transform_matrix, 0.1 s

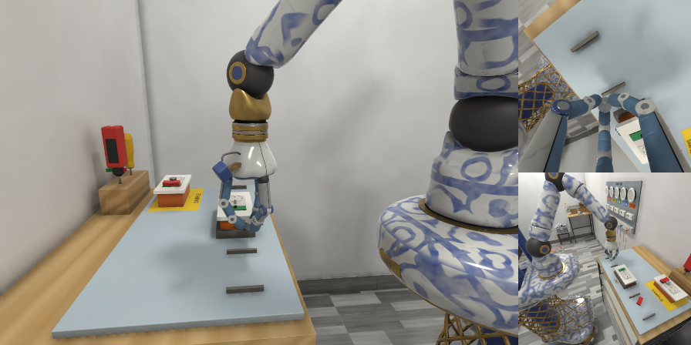R 455 -42 85, 0 0 -100, 48 -88 0, 13, tips 0 -14 146, 13 7 146, -13 8 146. Base. Camera 495 409 302, -12 -96 -27, -99 12 1
matrix: 0.875 0.484 0.002 0.455 0.484 -0.875 0.003 -0.042 0.003 -0.002 -1.000 0.085; gripper: 0.013; thumb: 0.000 -0.014 0.146; index: 0.013 0.007 0.146; middle: -0.013 0.008 0.146
base: 0.000 0.000 0.000

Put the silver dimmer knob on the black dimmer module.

matrix: 0.878 0.478 0.003 0.465 0.478 -0.878 0.000 -0.101 0.002 0.001 -1.000 0.098; gripper: 0.000; thumb: 0.000 -0.004 0.141; index: 0.000 0.000 0.139; middle: 0.000 0.000 0.139
